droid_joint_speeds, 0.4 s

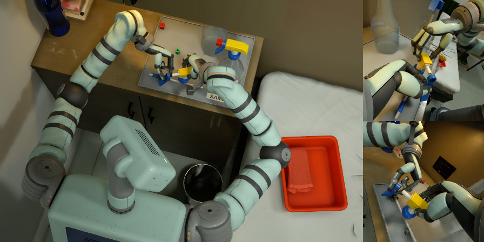R joints 81 47 -27 109 94 -96 67, 601 -54 880, -2 29 -96, 86 50 13, 18, tips 12 27 103, 19 58 105, 4 58 103. L joints 85 27 -20 69 141 -124 72, 572 9 865, -80 -34 -49, -54 76 36, 0, tips 12 -30 104, 14 -46 105, 6 -37 53. Torso joints 70. Base. Camera 0 -189 2150, 33 8 -94, 26 -97 0

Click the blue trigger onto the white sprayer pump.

[0.00, 0.00, 0.00, 0.00, 0.00, 0.00, 0.00, 0.97, 0.000, 0.000, 0.000, 0.000, 0.000, 0.000, 0.000, 0.000, 0.000, 0.04, 0.01, -0.06, -0.01, -0.03, 0.00, 0.07, 0.99, 0.004, -0.001, 0.001, 0.000, 0.000, 0.000, 0.000, 0.000, 0.000, 0.000, 0.000, 0.000, 0.000]
